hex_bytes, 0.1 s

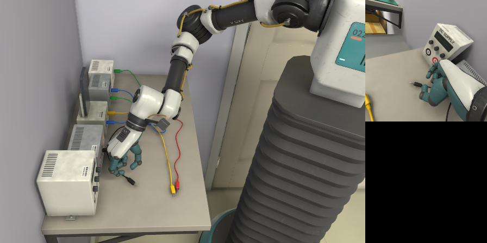R -98 748 628, 13 98 -16, -78 0 -63, 9, tips 18 30 106, 18 64 108, 6 43 74, -10 40 66, -21 39 59. Base. Camera 786, 6 65 76, 100 -9 0

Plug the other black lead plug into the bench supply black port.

7ED80482F80F7EC7A8E74800800800800800800800800800800800800800800800800800800
